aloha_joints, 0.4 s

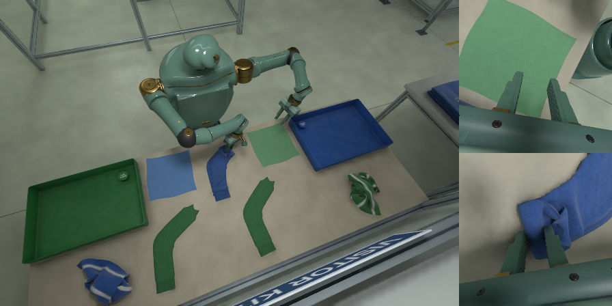R joints 100 -13 -104 92 123 -119 120, 379 72 21, 14 -30 -94, 41 -85 33, 25. L joints 109 101 -88 125 143 -97 -22, 363 376 155, 11 -42 -90, -97 -25 0, 36. Torso joints 230. Base. Camera 910 -160 1094, -42 19 -89, 34 94 4
[1.901, 1.769, -1.537, 2.189, 2.496, -1.689, -0.385, 0.32, 1.737, -0.228, -1.813, 1.600, 2.149, -2.069, 2.092, 0.23, 0.230, 0.000, 0.000, 0.000]

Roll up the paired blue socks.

[1.901, 1.769, -1.537, 2.189, 2.496, -1.690, -0.386, 0.32, 1.734, -0.214, -1.805, 1.611, 2.140, -2.063, 2.086, 0.16, 0.230, 0.000, 0.000, 0.000]
